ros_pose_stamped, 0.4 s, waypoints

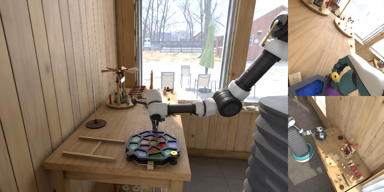R 400 -495 49, 0 0 -100, -37 -93 0, 19, tips 11 29 123, 23 63 125, 6 64 124, -10 43 56, -22 42 51. Base. Camera 578 369 489, -13 -95 -29, -99 14 0
pose: {position: {x: 0.4002, y: -0.4946, z: 0.0494}, orientation: {x: 0.982, y: -0.186, z: -0.001, w: 0.001}}
gripper: {position: 0.0193}
thumb: {thumb_x: 0.0112, thumb_y: 0.0293, thumb_z: 0.1234}
index: {index_x: 0.0235, index_y: 0.0630, index_z: 0.1248}
middle: {middle_x: 0.0057, middle_y: 0.0644, middle_z: 0.1243}
ring: {ring_x: -0.0098, ring_y: 0.0429, ring_z: 0.0562}
little: {little_x: -0.0217, little_y: 0.0418, little_z: 0.0512}
base: {forward: 0.0000, left: 0.0000, turn_left: 0.000}

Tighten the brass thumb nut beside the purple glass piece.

pose: {position: {x: 0.3987, y: -0.4942, z: 0.0515}, orientation: {x: 0.929, y: -0.371, z: -0.002, w: 0.000}}
gripper: {position: 0.0038}
thumb: {thumb_x: 0.0233, thumb_y: 0.0533, thumb_z: 0.1144}
index: {index_x: 0.0215, index_y: 0.0519, index_z: 0.1208}
middle: {middle_x: 0.0057, middle_y: 0.0538, middle_z: 0.1196}
ring: {ring_x: -0.0099, ring_y: 0.0432, ring_z: 0.0561}
little: {little_x: -0.0214, little_y: 0.0418, little_z: 0.0511}
